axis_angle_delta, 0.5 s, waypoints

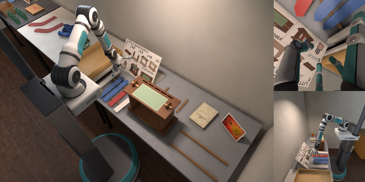R 578 247 194, 37 16 -92, 11 97 22, 61, tips 0 -39 146, 113 -37 129, 23 31 147, -23 30 147, -113 -37 129. Base. Camera -127 -747 1365, 39 46 -79, 67 -73 -9

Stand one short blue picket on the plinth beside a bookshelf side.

position: -1.6 0.6 -14.4; rotation: -0.36 0.84 -0.40 26.5; gripper: 6.1; thumb: 0.0 0.0 0.1; index: 0.0 0.0 0.0; middle: 0.1 0.0 0.0; ring: -0.1 0.1 0.0; little: 0.0 0.0 0.0
